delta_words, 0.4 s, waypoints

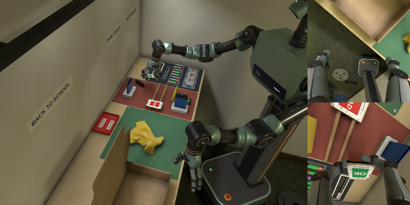R 36 967 1294, -14 99 2, -97 -14 -21, 46, tips 0 -34 145, 12 13 142, -12 45 147. L 186 861 536, 0 100 0, -35 0 94, 126, tips 0 75 145, 12 -74 147, -12 -74 147. Base. Camera 1090, 4 67 74, 100 -6 0

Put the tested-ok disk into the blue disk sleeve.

R left 39 up 34 near 8 cw 25 tipleft 24 close 15t500524493i500500500m500462492 L right 0 tipaway 0 B500500500
